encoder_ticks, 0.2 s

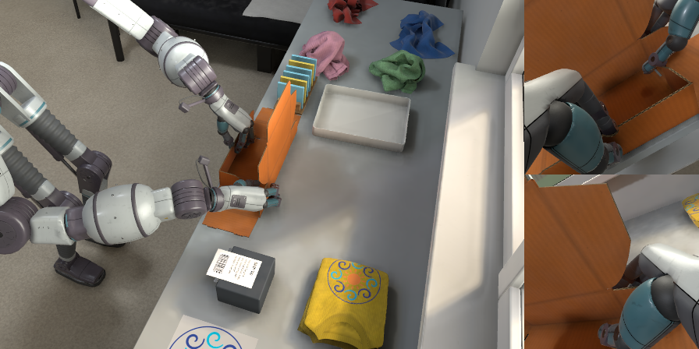R joints 47 23 -30 91 51 -37 45, 788 -9 766, 8 82 -56, 100 -10 0, 30, tips 22 36 152, 30 86 154, 6 88 155. L joints 48 31 -38 116 13 -84 45, 666 109 775, 1 -1 -100, -100 1 -1, 0, tips 21 -45 152, 29 -62 154, 6 -64 152. Torso joints 448. Base. Camera 1067 -850 1830, -21 63 -75, 95 32 0
2586,2315,1703,3082,2631,1626,2558,30,22,36,152,30,86,154,6,88,155,2597,2396,1610,3368,2197,1093,2557,0,21,-45,152,29,-62,154,6,-64,152,448,0,0,2048

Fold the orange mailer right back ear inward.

2588,2315,1703,3079,2634,1626,2556,34,21,34,153,30,88,155,6,86,154,2594,2394,1607,3360,2194,1099,2557,0,24,-63,146,29,-48,149,6,-62,152,447,0,0,2048
